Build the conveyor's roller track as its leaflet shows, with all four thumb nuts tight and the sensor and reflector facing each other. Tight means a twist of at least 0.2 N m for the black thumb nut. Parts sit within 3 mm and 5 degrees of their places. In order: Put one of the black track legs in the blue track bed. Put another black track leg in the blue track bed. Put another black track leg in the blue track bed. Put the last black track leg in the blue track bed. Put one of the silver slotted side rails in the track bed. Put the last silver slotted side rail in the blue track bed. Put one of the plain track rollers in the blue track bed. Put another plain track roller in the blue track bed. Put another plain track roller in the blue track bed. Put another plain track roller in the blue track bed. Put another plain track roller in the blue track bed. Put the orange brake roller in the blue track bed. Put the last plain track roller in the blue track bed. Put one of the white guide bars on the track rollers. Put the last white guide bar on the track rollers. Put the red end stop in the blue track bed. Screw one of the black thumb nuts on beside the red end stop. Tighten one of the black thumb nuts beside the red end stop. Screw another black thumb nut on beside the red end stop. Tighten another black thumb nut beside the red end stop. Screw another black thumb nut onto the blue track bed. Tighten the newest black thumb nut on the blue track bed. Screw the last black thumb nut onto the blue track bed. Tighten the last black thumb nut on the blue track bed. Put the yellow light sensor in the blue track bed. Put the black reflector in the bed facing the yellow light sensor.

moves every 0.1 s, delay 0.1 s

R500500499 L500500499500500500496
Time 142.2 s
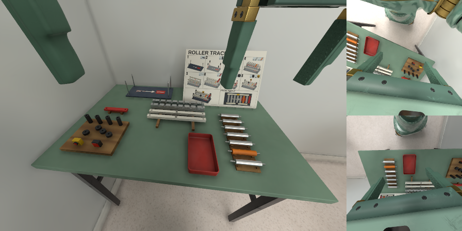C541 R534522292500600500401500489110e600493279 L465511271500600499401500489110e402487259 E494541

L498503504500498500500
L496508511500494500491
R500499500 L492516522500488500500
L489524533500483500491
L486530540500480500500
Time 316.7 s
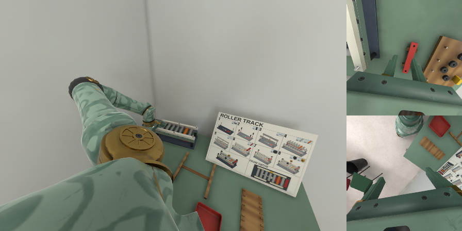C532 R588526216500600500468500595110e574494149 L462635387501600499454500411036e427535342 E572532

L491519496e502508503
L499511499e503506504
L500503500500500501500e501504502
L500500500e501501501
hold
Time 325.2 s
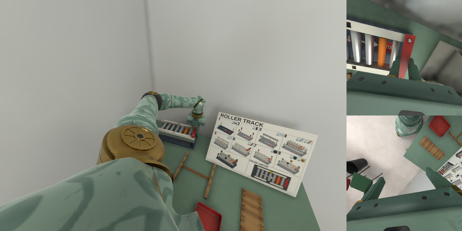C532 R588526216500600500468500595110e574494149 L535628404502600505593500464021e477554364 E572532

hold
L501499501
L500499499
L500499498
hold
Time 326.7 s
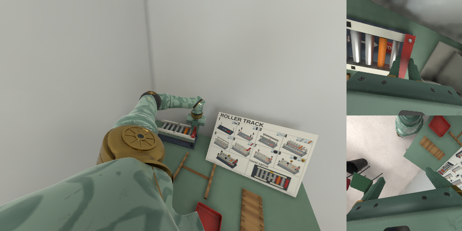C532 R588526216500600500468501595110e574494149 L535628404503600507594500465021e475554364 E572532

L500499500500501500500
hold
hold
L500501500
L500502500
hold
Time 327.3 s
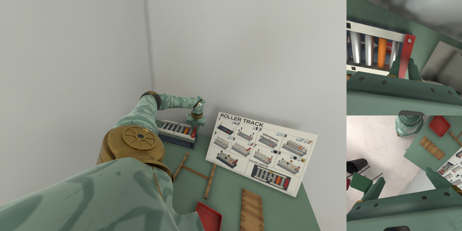C532 R588526216500600500468500595110e574494149 L535628405503600507593500463021e476554364 E572532

L500501499
hold
hold
L500501499499500500515
hold
hold
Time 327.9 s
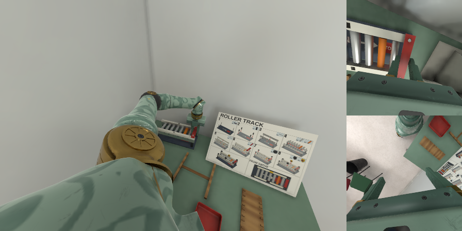C532 R588526216500600500468500595110e574494149 L535629404503600507593500464036e475554364 E572532

hold
hold
hold
L500489500
L496479499500498500500
L480479494500487500500
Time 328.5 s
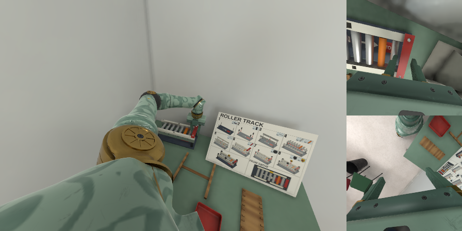C532 R588526216500600500468501595110e574494149 L535626404503600507593500464036e475554364 E572532

L461487488499475499500
L449496484498467498500
L445503483497464498500
L443507482497462499500e457479485
L443508482497462499500e458483482
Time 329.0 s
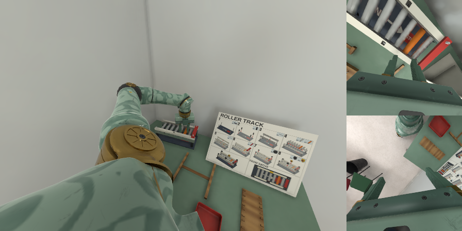C532 R588526216500600500468500595110e574494149 L513622397502600506599497515036e456544360 E572532

L443508481497462499500
L443507482498462499500
L443507482498463499500
L443507482498463499500e466488473
L443507481497464500500e468493472
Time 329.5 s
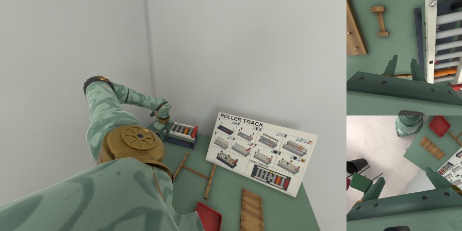C532 R588526216500600500468500595110e574494149 L483627387501600503566497575036e435535349 E572532

L444507480497465500500e470494471
L445507479498467500500e472494469
L446507477499470500500e474495468
L448507474499473501500e476495466
L449507471499478501500e479494466
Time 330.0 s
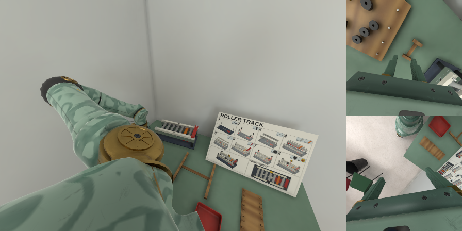C532 R588526216500600500468500595110e574494149 L454631375501600501510499600036e419532332 E572532

L453507466499485500500e487483471
L456507462499491500500e497472480
L459508460e502471486
L464509462e504477491
L477514474e505490504
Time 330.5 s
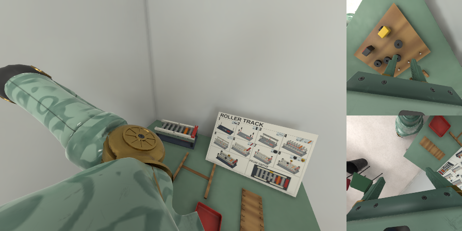C532 R588526216500600500468500595110e574494149 L430635356500600500489500599036e414522319 E572532

L490518488e506502514
L497514498e505505513
L499505500e503502506
hold
hold
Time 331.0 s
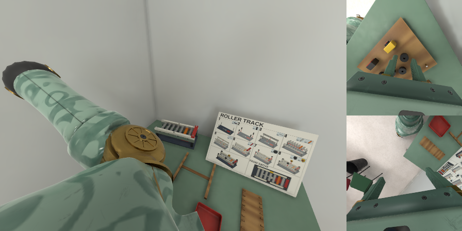C532 R588526216500600500468501595110e574494149 L426641351500600500489500599036e416521322 E572532

L501506500500498500500e504502508
L501513500500496500500e507505515
L501515501500495500500e506508515
L500513501500496500500e504509511
L500508500500497500500
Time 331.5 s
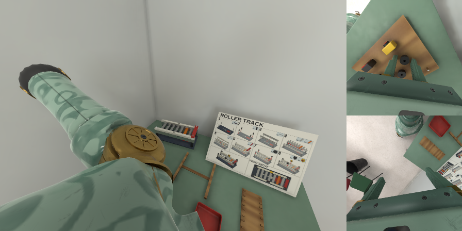C532 R588526216500600500468500595110e574494149 L426646351500600500484500599036e418523326 E572532

L500502499500499500500
hold
hold
L500500500500500500464
hold
hold
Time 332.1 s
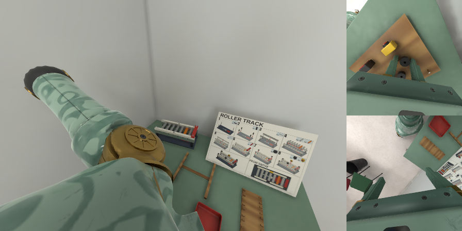C532 R588526216500600500468500595110e574494149 L426647351500600500482500598024e418524328 E572532

hold
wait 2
L500489500
L502478501
L514471505e512474501
L530471510500499500500e520473510
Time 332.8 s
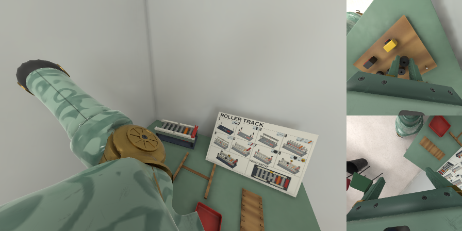C532 R588526216500600500468501595110e574494149 L427641352500600500482500598024e419520326 E572532

L544477515
L552484518500498499500
L554487519
L554487520500499499500
L554487520500499500500e515504518
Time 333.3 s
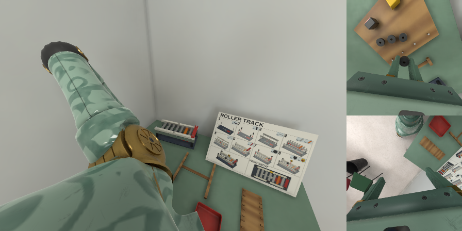C532 R588526216500600499468501595110e574494149 L451630361500600500480500598024e430511334 E572532

L554488519500498500500
L554487520
L554487520500499499500
L554487520500498499500
L553487520
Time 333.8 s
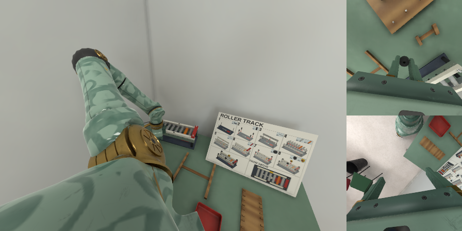C532 R588527216500600500468501595110e574494149 L480623372500600500477500597024e439515345 E572532

L553487520501499500500
L553487520501498500500
L553487520
L553487520500499500500
L553487520500498500500
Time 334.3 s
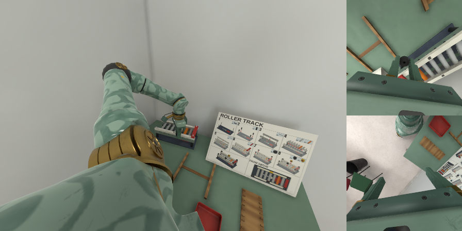C532 R588527216500600500468501595110e574494149 L509616383499600500475500597024e451526355 E572532

L552488520501498499500
L541497516
L528506511501499500500
L515508505
L505506501
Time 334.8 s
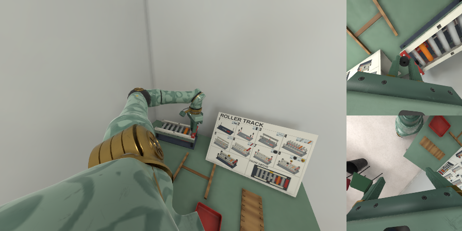C532 R588526216500600500468500595110e574494149 L530615391499600499472501596023e464550362 E572532

L500503500
hold
hold
hold
L500506500
L500512500
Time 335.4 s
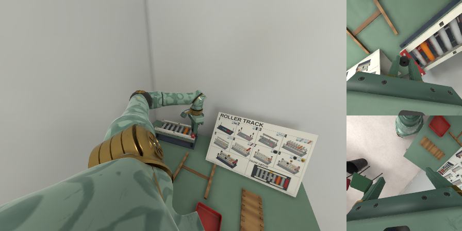C532 R588527216500600500468500595110e574494149 L531616392499600500473500596023e466553363 E572532

L500515500
L500513500
L500511500
L500509499
hold
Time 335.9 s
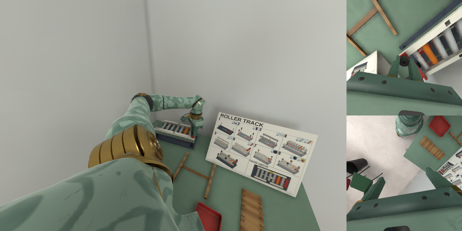C532 R588527216500600500468500595110e574494149 L531623392499600500473499596023e467556363 E572532

hold
hold
L500500499500522500500
L501500499500544500500
L501500499499553500500
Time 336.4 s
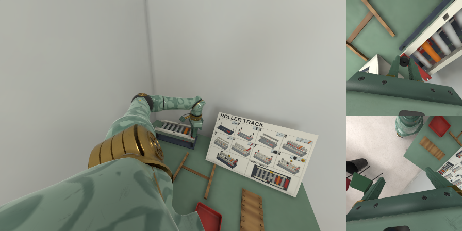C532 R588527216500600500468500595110e574494149 L531624392499600501494499600023e467556362 E572532

L501500499499553500500
L501500499500554500500
L501500499500554500500
L501500499500553500500
L501500499500553500500
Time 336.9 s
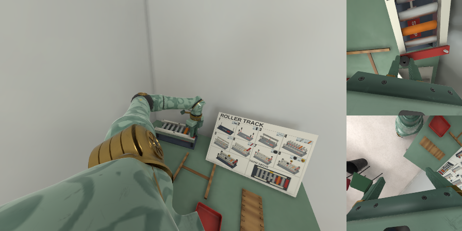C532 R588526216500600500468500595110e574494149 L531624392499600501580500561023e467555362 E572532

L501500499500554500500
L501500499500554500500
L501500499500554500500
L501500499500554500500
L501500499500553501500
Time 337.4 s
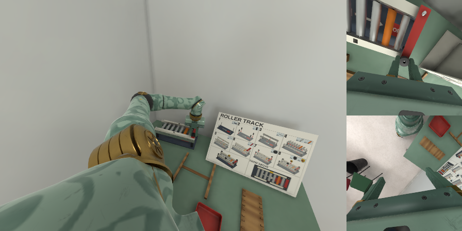C532 R588526216500600500468501595110e574494149 L531624392500600501594500467023e467554363 E572532

L502500499500553501500
L502500499500554500500
L502500499500554500500
L502500499500554500500
L502500499500554500500
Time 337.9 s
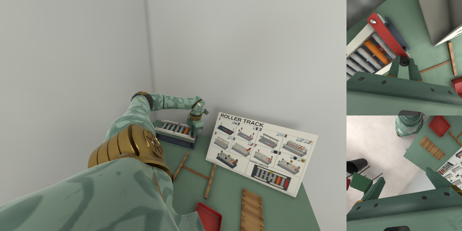C532 R588526216500600500468501595110e574494149 L531624392499600501525501403023e467554363 E572532

L502500499500553500500
L502499499500553500500
L502499499500554500500
L502499499500554500500
L502499499500554500500
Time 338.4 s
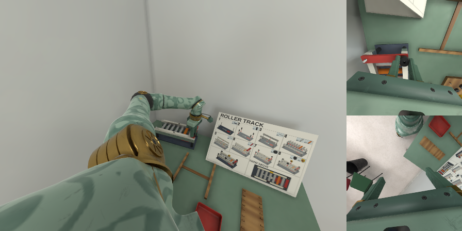C532 R588526216500600500468501595110e574494149 L531624392500600501433500426023e467554363 E572532

L502499498500554500500
L502499498500554501500
L502499498500553501500
L502499498500553500500
L502499498499550500500
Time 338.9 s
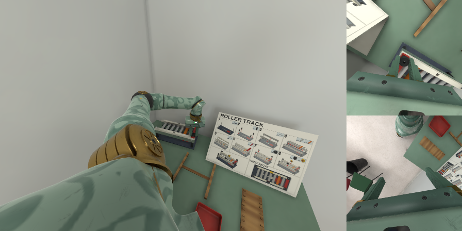C532 R588526216500600500468501595110e574494149 L531624392500600501401499515023e467553363 E572532

L502499498500532500500
L502499498500512500500
hold
hold
L501499498500500500510
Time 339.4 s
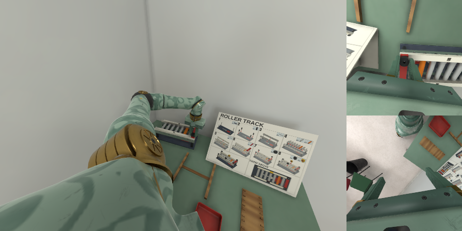C532 R588526216500600500468501595110e574494149 L531625392500600501414499551023e467553363 E572532

hold
L501499499
hold
L500499500500496500500
L500500500500478500500
